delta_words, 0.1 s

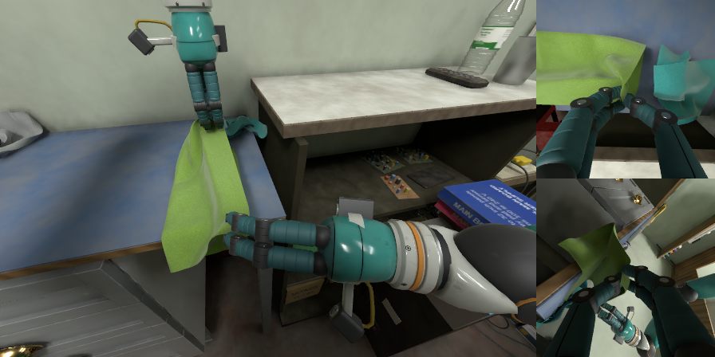R -32 182 128, -96 11 24, -25 -66 -70, 0, tips 0 -6 146, 12 3 147, -12 3 147. L -102 139 336, 0 100 1, -24 -1 97, 0, tips 0 4 146, 12 -8 147, -12 -7 148. Base. Head 0 40. Camera 1053, 0 64 77, 100 0 0

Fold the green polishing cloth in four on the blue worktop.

R left 10 up 16 near 4 tipnear 4 cw 1 tipleft 1t500522488i500482491m500485492 L left 14 up 9 tipaway 0t500481489i500516493m500519491
